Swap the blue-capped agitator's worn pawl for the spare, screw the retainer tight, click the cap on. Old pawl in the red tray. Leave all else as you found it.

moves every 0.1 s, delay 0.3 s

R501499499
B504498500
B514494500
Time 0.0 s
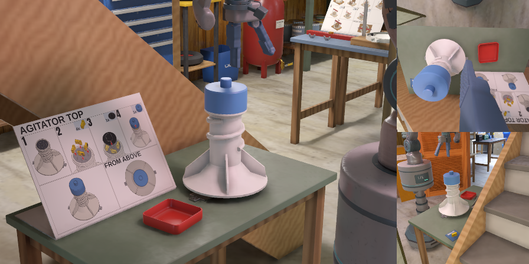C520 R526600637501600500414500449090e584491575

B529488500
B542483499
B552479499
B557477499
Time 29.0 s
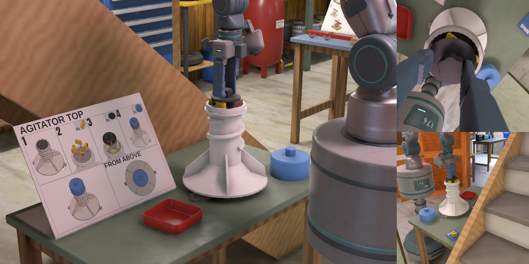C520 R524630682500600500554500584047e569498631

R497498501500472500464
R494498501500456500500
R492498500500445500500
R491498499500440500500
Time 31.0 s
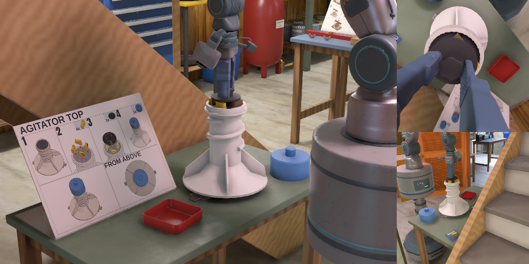C520 R521630673499600500480499402035e568497627

R509497505502438500500
R508497506502438500500
R506496508502438500500
R504496509502438500500
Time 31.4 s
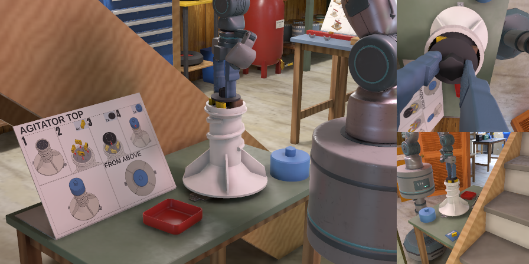C520 R524630674500600499563499422035e570496627

R502496509502440501500
R500496508502448501500
R500496506501459501500
R500496503501477501500
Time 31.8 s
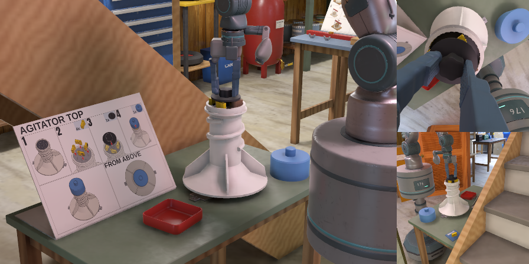C520 R526630678501600499600499498035e571497629

R500496501501491501500
R501496500
hold
R501496500501500501512
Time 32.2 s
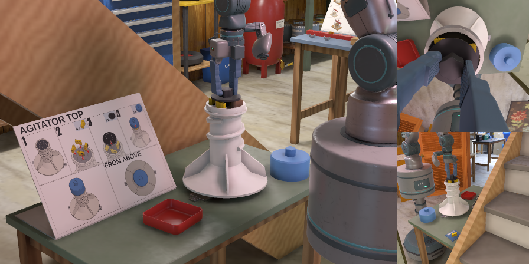C520 R526630680501600499589500545035e570498630

R502497500
R503498500501503501500
R505498499501514501500
R506500495500528501500
R504500492500543501500
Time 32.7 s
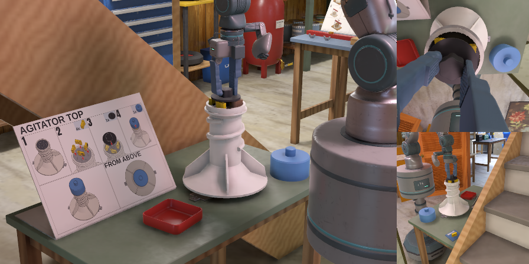C520 R526630680501600499589500545040e570498630

R501499489500555500500
R499499487500560500500
R497499487499562500500
R494499489499562501500
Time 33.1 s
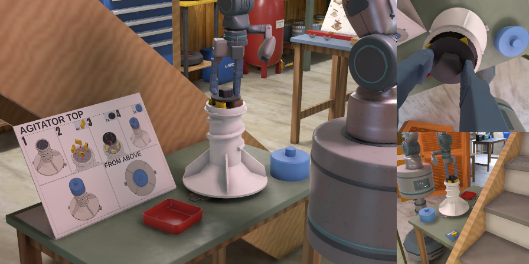C520 R527630678500600500600500502047e571497629

R492499491499562501500
R491499494500562500500
R490499496500562500500
R489499498500562501500
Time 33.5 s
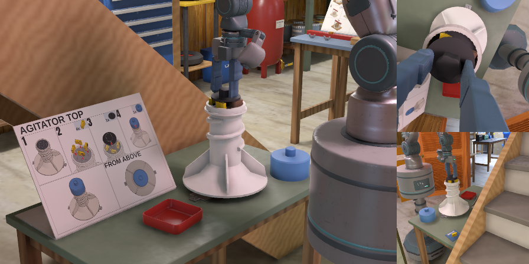C520 R525630673500600500566500425047e571496627

R489499500499562501500
R490498503499562501500
R491498506499562501500
R492498508500562501500
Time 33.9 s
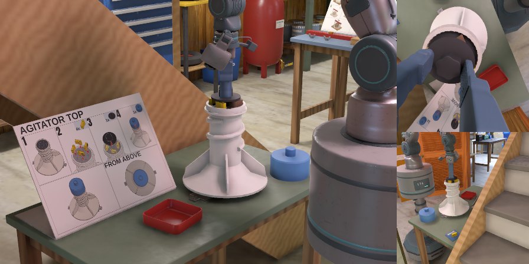C520 R521630672500600501484501401047e569496626

R495499509500562500500
R497499510500562500500
R499499511500562500500
R502499511500562501500
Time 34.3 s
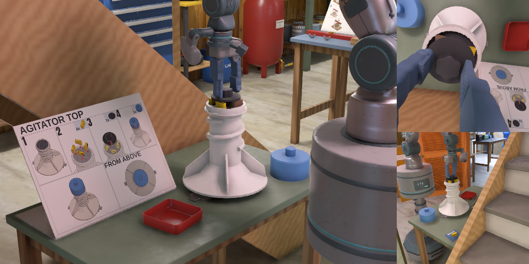C520 R517630675500600500414500449047e566498628

R505499511500562501500
R507498510500562500500
R509498509500561500500
R511499506500561500500
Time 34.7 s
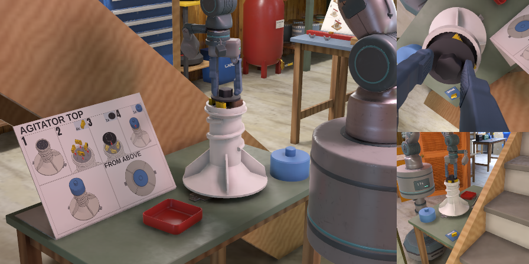C520 R516630679500600500406500533047e565500630

R513499504500562500500
R512499502500562500500
R512499499500560500500
R510499496500552500500
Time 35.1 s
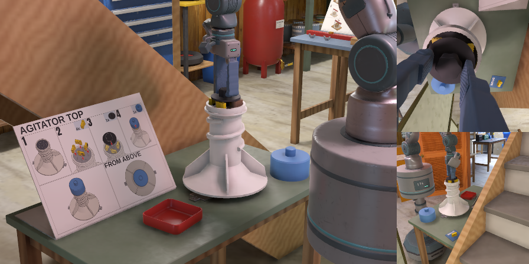C520 R520630683500600500465500594047e567500632

R508498495500541500500
R504498496500524500500
hold
hold
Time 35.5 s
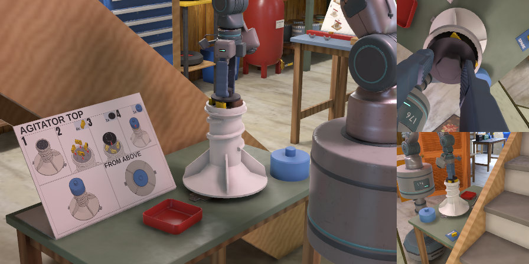C520 R524630683499600500542500591047e569499632

hold
R500499499500500500460
R500499498500498500460
R498499499500486500460
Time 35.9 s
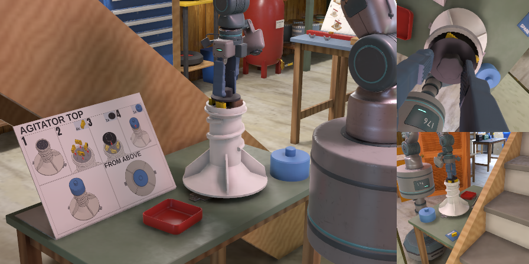C520 R524630682500600500554500584047e570498631

R497499501500472500464
R495499501500456500500
R493499500500445500500
R492498499500440500500
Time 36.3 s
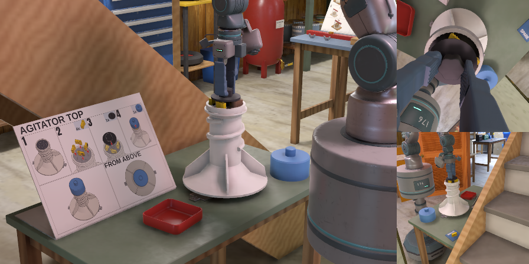C520 R523630682500600500543500590035e569498631

R492498497501439500500
R493498495501438500500
R494498493501438500500
R495498492501438500500
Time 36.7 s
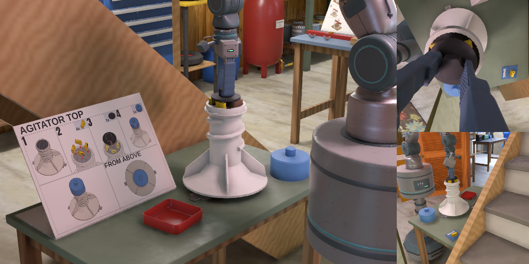C520 R520630682500600500469500595035e568499632

R497498491501438500500
R499498490501438500500
R501498490501438500500
R503498490501438500500
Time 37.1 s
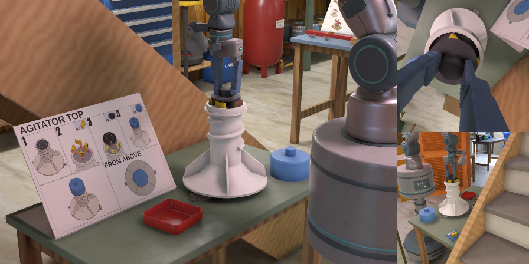C520 R517630679500600499407500537035e566500631

R505498491501439500500
R507498492501439500500
R508498493501438500500
R509498495501438500500
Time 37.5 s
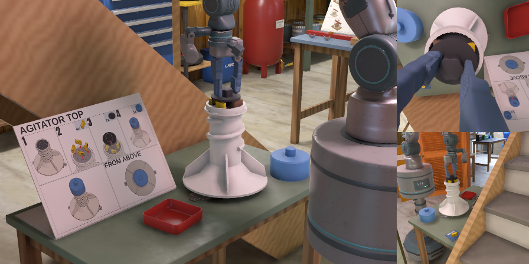C520 R518630676500600500412500452035e566499629

R510498497501438500500
R510498499501438500500
R510498501501438500500
R509497503501439500500
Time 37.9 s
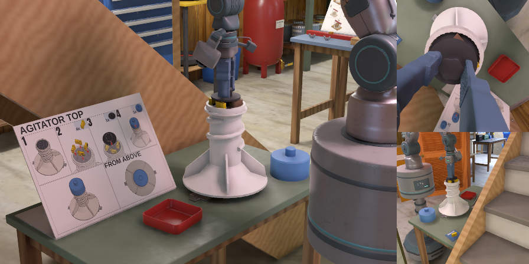C520 R521630673500600500480500402035e568497627

R508497505501439500500
R507497506501438500500
R506497507501438500500
R504497508501438500500
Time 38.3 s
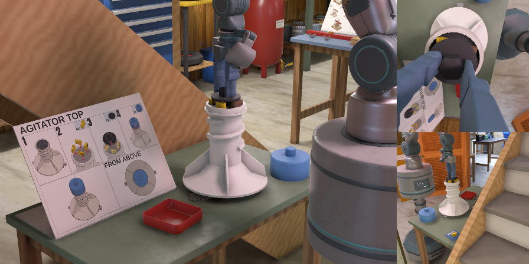C520 R524630674500600499562499421035e570496627

R502496508501440501500
R500496507501448501500
R500496505501459501500
R500496503501476501500
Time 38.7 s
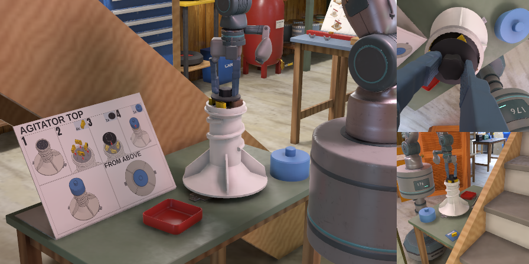C520 R526630678501600499600499497035e571497629

hold
hold
hold
R502497500501500501512
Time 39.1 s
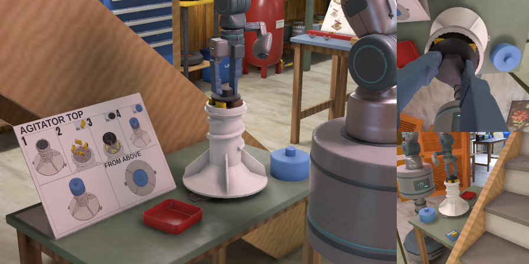C520 R525630680501600499590500544035e570497630

R503499500501502501500
R505499498501513501500
R507499496500528501500
R505499492500544501500
R501499489500555500500
R498499487500560500500
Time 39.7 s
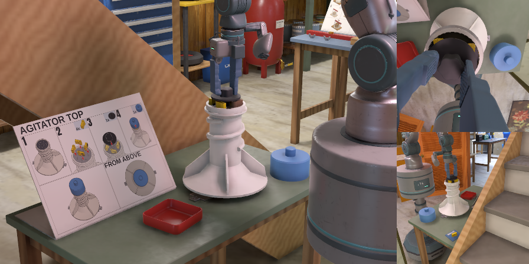C520 R526630680500600500592500539048e571497630

R496499488500562500500
R494499490499562501500
R493499491499562501500
R491499493499562501500
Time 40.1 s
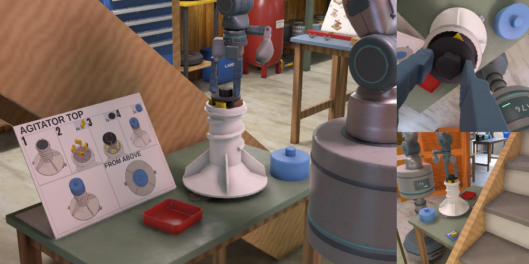C520 R527630676500600500595500469047e571496628

R490499495500562500500
R489499498500562500500
R489499501500562501500
R490498503499561501500
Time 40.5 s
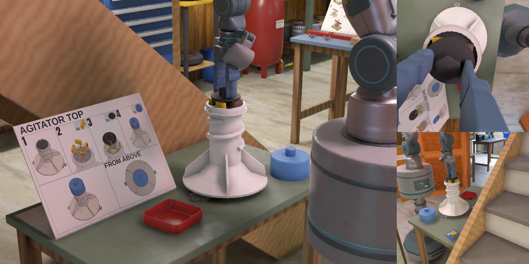C520 R524630673500600500537500407047e570496626

R491498505499561501500
R492498508500562501500
R495499509500562500500
R497499511500562500500
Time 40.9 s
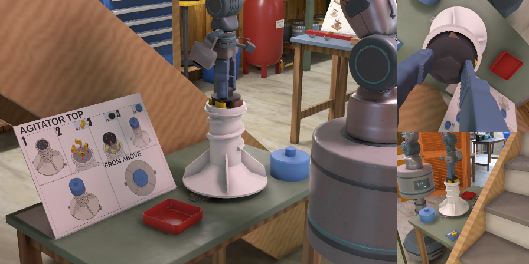C520 R519630673500600500453500412047e568497627

R499499511500562501500
R502499512500562501500
R505499511500561500500
R507499510500561500500
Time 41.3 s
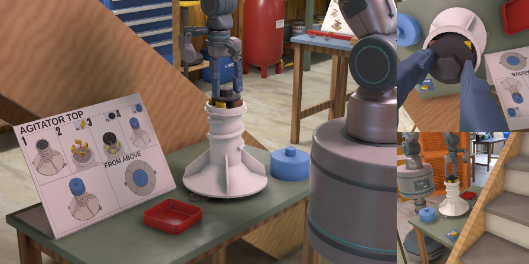C520 R516630677500600500402500479047e566499629

R509498508500562500500
R511498506500562500500
R512498504500562500500
R513499501500561500500
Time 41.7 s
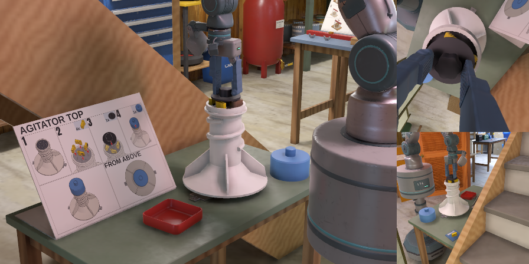C520 R517630681500600500421500561047e566500632

R513499499500560500500
R510499497500552500500
R507499495500541500500
R503499496500523500500
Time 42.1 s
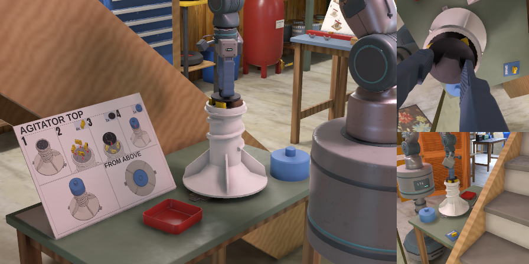C520 R521630683500600500497500600047e568499632

R502499497500509500500
R501499499
hold
R501498499500499500460
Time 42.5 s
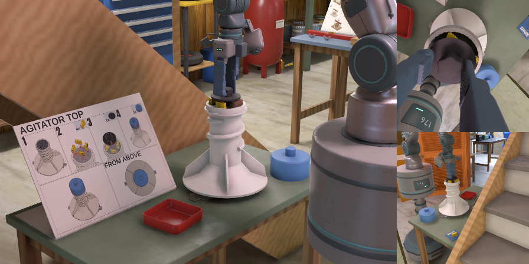C520 R524630682499600500553500585047e570498631

R501499499500500500460
R500499498500498500460
R498499499500487499460
R497499501500472499500
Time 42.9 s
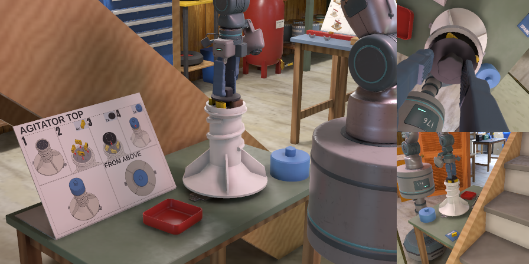C520 R524630682500600500553500585046e570498631

R494499501500456500500
R492499501500445500500
R491499499500440500500
R491499497500439500500
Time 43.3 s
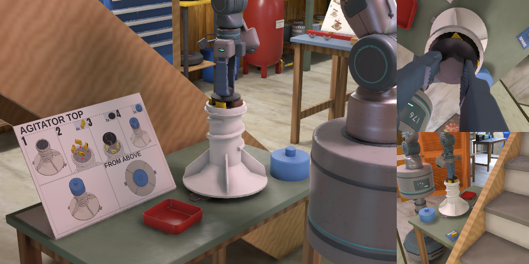C520 R523630682500600500530500595035e569499631

R492499495501438500500
R493499493501438500500
R495499491500438500500
R497499490500439500500
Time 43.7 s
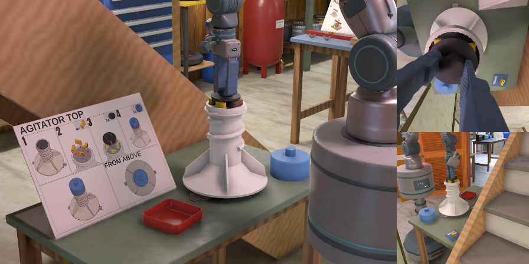C520 R519630682500600500449500586035e567499632

R499499490500439500500
R501499489500438500500
R503498489501438500500
R505498490501439500500
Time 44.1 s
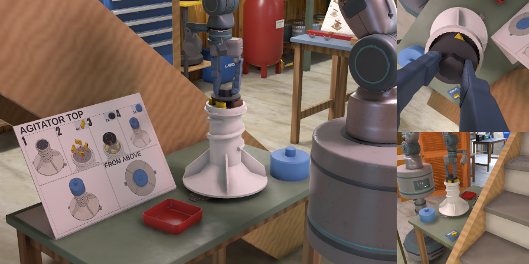C520 R517630679500600500401500516035e566499630

R507498491500439500500
R508498493500438499500
R510498495500438499500
R510498497501439500500
